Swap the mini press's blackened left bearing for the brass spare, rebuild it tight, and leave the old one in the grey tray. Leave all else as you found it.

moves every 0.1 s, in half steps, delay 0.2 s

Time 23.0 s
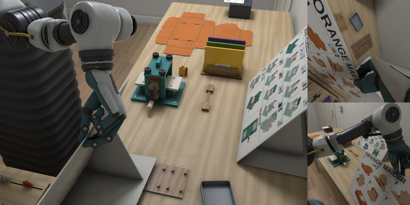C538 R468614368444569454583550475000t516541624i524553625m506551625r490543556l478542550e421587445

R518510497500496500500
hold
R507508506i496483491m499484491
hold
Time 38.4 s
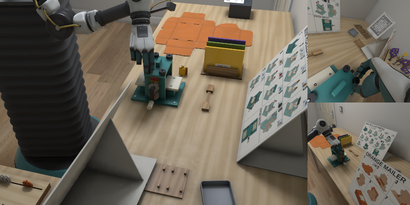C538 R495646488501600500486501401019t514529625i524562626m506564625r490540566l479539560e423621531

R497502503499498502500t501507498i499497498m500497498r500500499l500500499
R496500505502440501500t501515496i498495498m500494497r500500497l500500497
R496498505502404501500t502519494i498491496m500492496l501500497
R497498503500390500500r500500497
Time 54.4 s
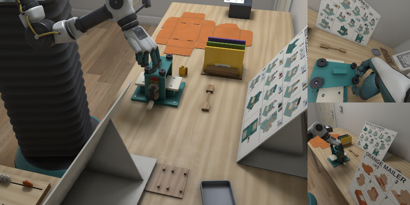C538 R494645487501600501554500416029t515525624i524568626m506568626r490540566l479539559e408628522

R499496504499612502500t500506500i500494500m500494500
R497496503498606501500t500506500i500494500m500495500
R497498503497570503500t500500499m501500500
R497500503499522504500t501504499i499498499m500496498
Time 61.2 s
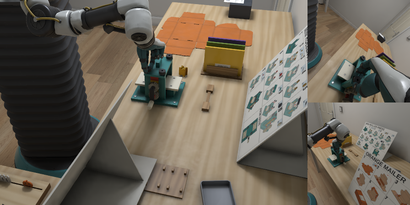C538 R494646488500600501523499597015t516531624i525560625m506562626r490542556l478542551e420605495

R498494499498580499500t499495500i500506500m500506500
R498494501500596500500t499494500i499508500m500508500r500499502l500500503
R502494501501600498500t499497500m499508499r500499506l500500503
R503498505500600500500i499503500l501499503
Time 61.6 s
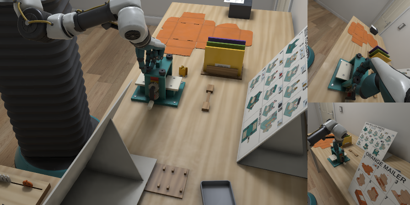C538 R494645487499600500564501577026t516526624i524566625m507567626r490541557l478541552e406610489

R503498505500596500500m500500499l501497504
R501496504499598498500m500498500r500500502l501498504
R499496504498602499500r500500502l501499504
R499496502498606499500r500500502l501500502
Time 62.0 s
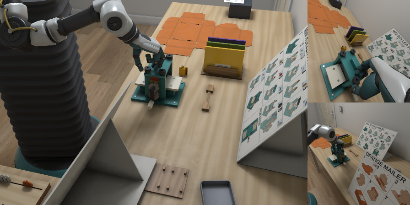C538 R495645488500600501599500514031t515525624i523570625m506571625r490540563l479539557e394618492

R499498502498606499500r500500502l500500501
R499498502498608501500
R501498502498610501500
R501498502498612501500t500504500i500495500m500496500
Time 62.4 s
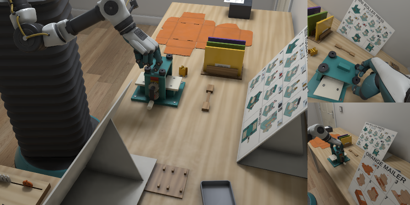C538 R494645488501600501579500439030t515525624i523570625m506570625r490540566l479539559e401628513

R499498504499612504500
R499496504499612504500i500495500m500496500
R499496502499612504500t500503500i500495500m500496500
R499496502498596501500t500503500i500495500m500496500
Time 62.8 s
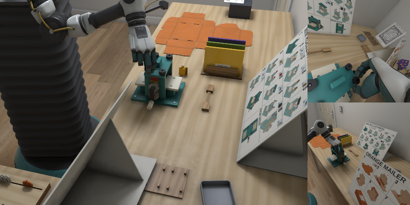C538 R495646488501600501508501400022t515528624i523565625m506566625r490540566l479539559e418624529

R497496503498556501500t500499500i500495500m500496500
R495498503499506502500i500495500m500501500
R497500503501452502500t501505499i500498499m500498499
R497498503502414501500t501513497i499495498m500495498r500501498l501501498
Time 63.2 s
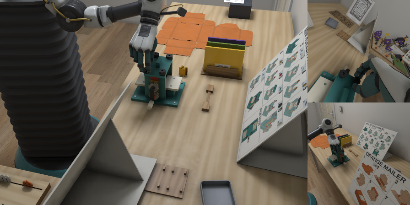C538 R495646487500600500467500406019t515528624i524560626m506563625r490540566l479539559e427618531

R497496503500400500500t502519495i498492497m500492497r500500497
R498496501498398499500i498490497l501500497
R498496501500400500500t500517494i498489496m499492497r500500497l501500497
R498496501500398500500r500500497
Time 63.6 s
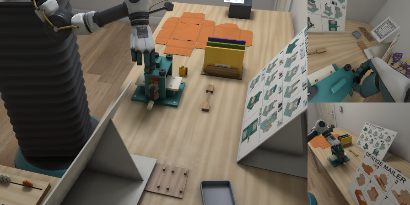C538 R495646488500600500533500406015t516531624i524560626m507562625r490540563l479539557e413627527

R498496499501400498500r500500497l500500498
R498496499501400498500i499490497r500500497l500500498
R496496499500398500500
R498496499500396500500t499518495i498491497r500501497l500501498
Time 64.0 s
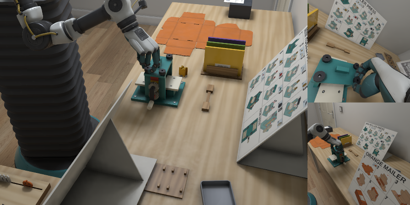C538 R495646488500600500588500453015t516530624i524559625m506561624r490540560l479539554e399627509

R498496499500398500500
R498496499502400499500
R499496498502404499500r499501499l500501499
R499496498501404498500
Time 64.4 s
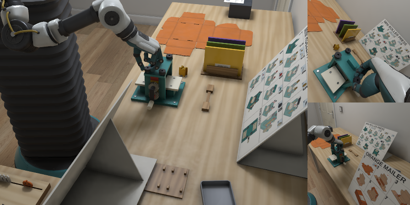C538 R494646488499600500596501527015t516531624i523560625m506561625r491541557l479540552e395616491

R501496498500404500500
R501496498502416501500t499510497i499494498m500495498
R502494501502450499500t500502500i500499500m500499500
R502492501501480498500t500498500i500501500m500502500
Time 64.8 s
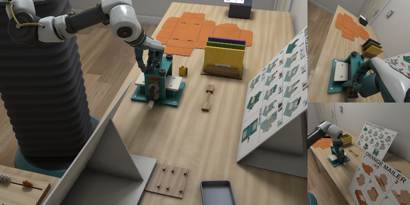C538 R494646488500600500559500581015t516531624i523560626m506561625r490542557l478541552e408610490

Rt499496500i500503500m500505500
R499494502500498500500t498494500i500508500m500508500r500499502l500499501
R499494502t498494500i499508499m500509500r500499504l500500503
Rt499497500i500506499m501510501l500499503
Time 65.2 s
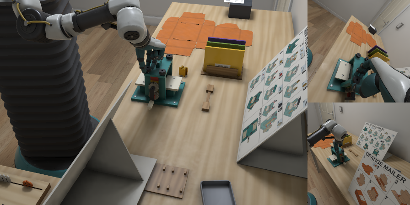C538 R494646487500600500551500586021t517528624i524564626m506562624r490542557l478541552e410609491

Rt499500500i500501500m501510502r500501505l501498504
R500498506499514502500m501510502r500500505l501498503
R498500506499552502500i500499500m501510502r500499505l501499503
R497502503499584502500m501508502r500499503
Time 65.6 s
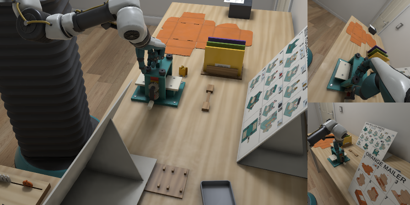C538 R495645487500600500552499585030t515524625i524570626m506567624r490541562l478539556e411608490

R497502503500594500500l500500502
R499500502498596499500
R499498504498596499500m499496500
R499496504500600500500m499494499
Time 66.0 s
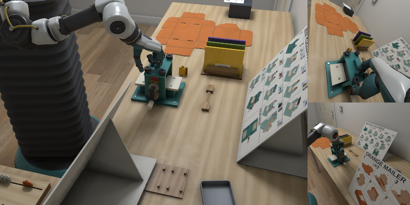C538 R494645488500600500591500542033t515524625i524569625m507576626r490540566l479539559e398613488

R501496502500602500500m499494499
R501498502498602499500
R499498502498600501500
R499498502498600501500
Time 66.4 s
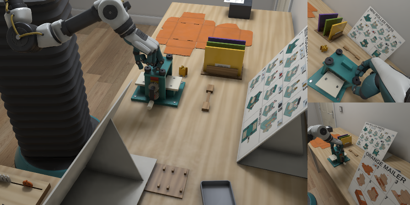C538 R495645488500600501595500469031t515524625i524569625m506570625r490540566l478539559e395623500

R499496502498602501500
R499498504498600501500t500505500i500495500m500495500
R499496504498600501500
R499496502499602502500t500505500i500495500m500495500
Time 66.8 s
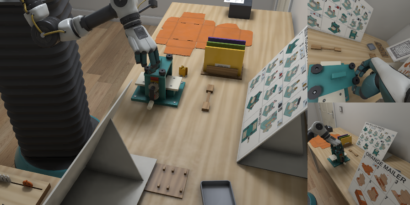C538 R495645488501600501549500413030t515525625i524569625m506570625r490540566l478539559e407628521

R499496502499602502500t500500499i500495500m500495500
R498496501498588501500t500499500i500495500m500495500
R497498503498552501500i500495500m500495500
R497498503500502500500t500501500i500499500m500499500
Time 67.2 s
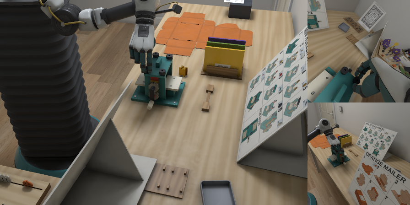C538 R495646488500600500471500404020t515528624i524562625m506563626r490540566l478539559e426619531

R497498503502444501500t501509498i499497499m500497498r500500499l500501499
R497498503500406500500t502516495i499494497m500494496r500500497l501501498
R497498503500392500500t502518494i499491496m500492496l501501497
R499498502500388500500t501516495r500500497
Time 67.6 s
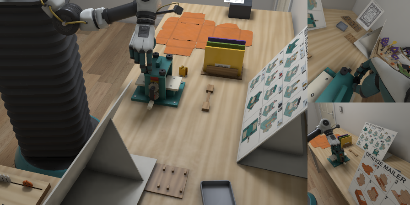C538 R495646488500600500501500400016t516530624i524561625m506561625r490540565l478539558e420623530

R500496500501386498500t500516495i498490497m500492497r500500497l501500498
R500496500501390498500r500500497l500500498
R499496502501392498500i498491498r500500497l500500498
R499496502501392498500
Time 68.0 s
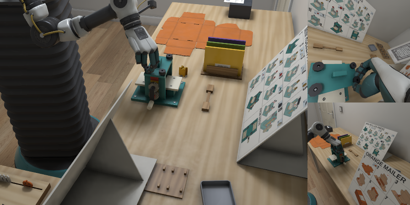C538 R495646488500600500575500433015t516531624i524560625m506560624r490540561l479540555e403628516

R499496502500394500500r500501497l500501498
R498496501502396501500
R499498502502398499500
R500496500502400499500t500516495r500501498l500501498
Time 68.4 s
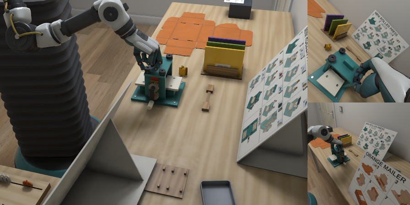C538 R494646488499600499600501507015t515531624i524560625m506561625r490541558l478541553e395619494

R500496500502404501500
R500498500502406501500
R500498500502402501500r500502499
R498496499502400501500
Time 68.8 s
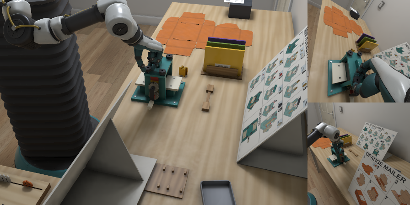C538 R495646488500600499576501565015t515531624i524560625m506561625r490541556l478541551e400612488

R499496502502422501500
R499496502501460502500
hold
hold
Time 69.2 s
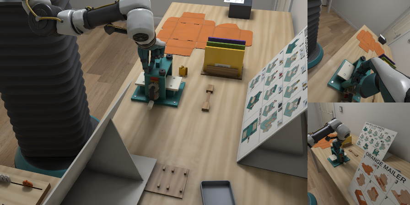C538 R495646488500600501523499597015t515531624i524560626m506561625r490543556l478542551e420605495

R498484501
R498470501498502499500t500514496m500493498r499500500
R499454498498506499500i498492497
R496448493500514500500t501513496
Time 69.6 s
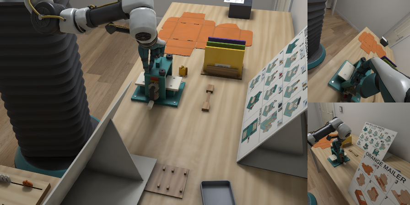C538 R495643488500600500523500597015t515531624i524560625m506561625r490543556l478542551e421604495

R498462479502534501500i498493497m499493497
R496482465500552500500
R495498459500560500500
R496506455500564500500
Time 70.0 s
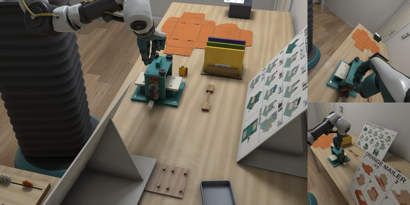C538 R495636484500600500540500592015t514530624i524560625m506561625r490543556l478542551e417603490

R498516456500566500500i499493498m500494498
R498522458501566498500t501513497
R498528456499566498500
R498530456498566499500
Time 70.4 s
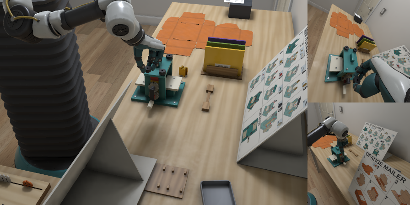C538 R494640473500600501582500558015t514531624i524560625m506561625r490543556l478542551e402604481

R498532456500566500500
R498532456498566499500
R498540456498566499500
R498548458498566499500
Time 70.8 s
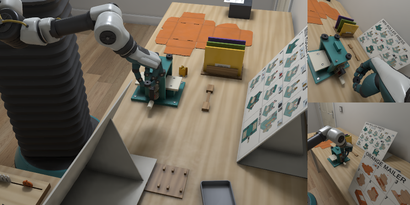C538 R494647462500600501599500512015t514531624i524560625m506561626r490543556l478542551e394607481

R498554458498566499500
R498560458498566501500
R498562456499566502500
R500560458499564502500
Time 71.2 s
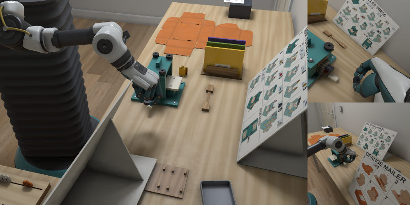C538 R494659452500600501593500463015t514531624i524560625m506561626r490543556l478542551e395614488

R499560468498552501500
R498556479498538501500
R497542489498520501500
R498524499498506499500
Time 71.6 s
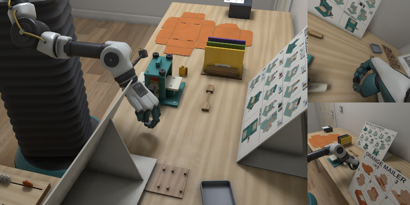C538 R494672445500600501572501431015t514531624i524560625m506561626r490543556l478542551e404618497

R497510503
hold
hold
hold
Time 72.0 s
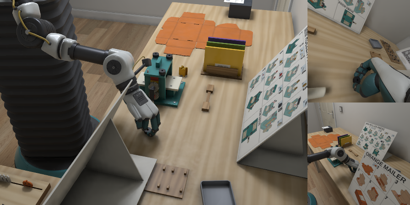C538 R494676444500600500570500429015t514531624i524560625m506561626r490543556l478542551e405618499

hold
R499498504
hold
R498498501
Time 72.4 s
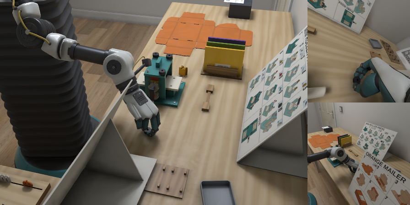C538 R494676444500600500570500429015t514531624i524560625m506561626r490543556l478542551e405618499

hold
Rt502512496m500494497
hold
Rt501506499i499496499m500497499
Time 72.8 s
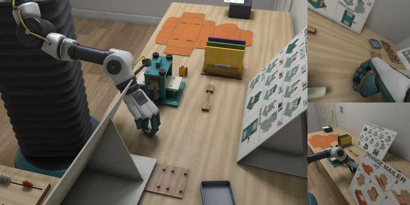C538 R494676444500600500570500429015t514531624i524560625m506561625r490543556l478542551e405618499

Rt499500500i500500501m500500501
Rt499498500i500502500m500503500
Rt500496500i500504500m500504500
Rt500494500i500509499m500508500r500499502l500499501
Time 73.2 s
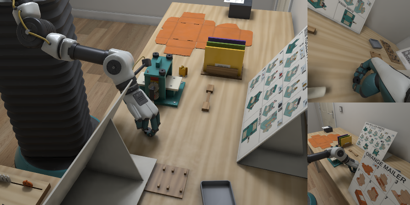C538 R494676444500600500570500429018t514529624i524561626m505562626r490543556l478542551e405618499

Rm500507500r501497503l501498505
Rt500498500m501504500r500498506l500499504
Ri499501500r500499504l501498504
R499494504t501501500l501499504
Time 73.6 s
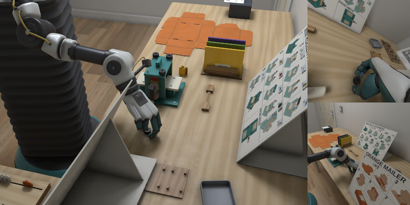C538 R494676444500600500570500429031t514524624i524570625m506570625r490540559l478540554e405618499

Rr500500502l501499504
R499494502r500500502l500501503
R498492501r500500502l500500501
R498486501r500500502l500500501
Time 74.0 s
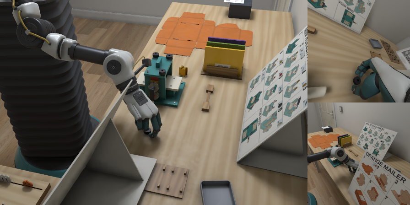C538 R494676444500600500570500429030t515524624i523569625m506570625r490540563l479539559e405618499

R498476501r500500502
R501454511500504500500r500500502
R507428527500512500500
R512412543500520500500
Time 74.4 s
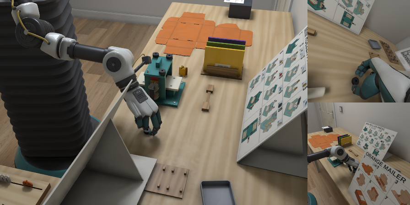C538 R494671445500600500569500428030t515525624i523569625m507570625r490540565l478539560e404618498

R516406559500528500500
R521410573500534500500
R522416581499538502500
R525426586499540502500
